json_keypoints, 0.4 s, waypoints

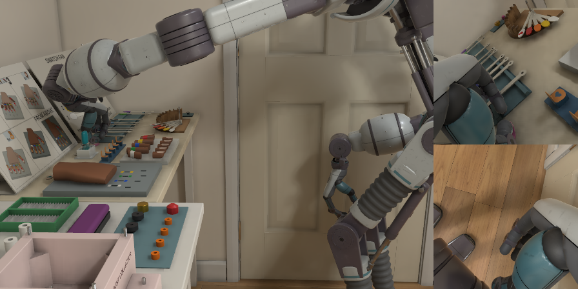R 167 -155 446, -62 -13 -77, 75 17 -63, 37, tips 21 29 153, 30 87 155, 6 87 154. L 780 491 791, 7 -11 -99, -28 95 -12, 3, tips 24 -41 134, 27 -74 135, 9 -54 92. Base. Camera -383 1488 1204, 55 -79 -28, -82 -57 -2
{"right": {"points": [241.2, -140.1, 538.9, 145.1, -160.2, 464.2, 188.4, -150.3, 427.8], "thumb": [21.3, 29.2, 153.3], "index": [29.7, 86.9, 154.6], "middle": [6.0, 87.0, 154.4]}, "left": {"points": [771.7, 503.9, 910.3, 776.7, 502.1, 789.8, 783.2, 480.3, 792.6], "thumb": [23.8, -41.0, 134.3], "index": [26.7, -74.1, 134.9], "middle": [8.8, -54.3, 92.5]}, "base": [0.0, 0.0, 0.000]}

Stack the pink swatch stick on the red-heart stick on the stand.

{"right": {"points": [240.7, -140.1, 538.7, 144.8, -160.2, 463.8, 187.7, -150.3, 427.8], "thumb": [21.5, 29.2, 153.3], "index": [29.6, 86.9, 154.0], "middle": [6.0, 87.1, 154.4]}, "left": {"points": [767.2, 508.7, 913.9, 771.0, 508.4, 793.5, 782.4, 488.8, 796.0], "thumb": [23.9, -41.3, 133.2], "index": [26.7, -73.5, 135.2], "middle": [8.8, -54.2, 92.6]}}
